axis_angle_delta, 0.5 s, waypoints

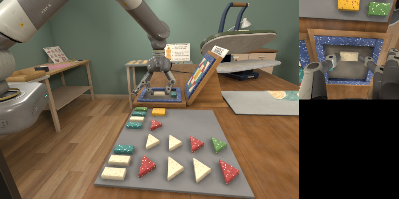R 652 182 61, 0 0 -100, -91 42 0, 52, tips 0 -38 176, 30 117 164, 0 37 178, -30 111 167. Base. Camera 365 -609 340, 26 89 -36, 95 -30 -4

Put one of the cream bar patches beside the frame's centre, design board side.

position: 0.7 0.9 -0.3; rotation: 0.40 -0.91 0.06 0.5; gripper: 3.7; thumb: 0.0 0.2 -0.1; index: 0.0 0.1 -0.1; middle: 0.0 -0.4 -0.1; ring: 0.0 0.1 0.0
base: 0.0 0.0 0.0
